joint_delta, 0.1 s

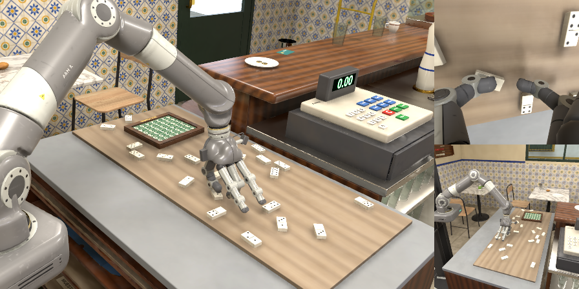R joints -17 52 -34 88 7 54 74, 675 -108 32, 0 -18 -98, -32 -93 17, 31, tips 0 -28 158, 30 124 157, 0 26 160, -30 124 157. Torso joints 827. Base. Camera -306 -677 738, 76 47 -44, 55 -83 7

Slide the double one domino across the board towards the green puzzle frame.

R489498500507486534499501t500498501i500500500m500500499r500500500 B500500500
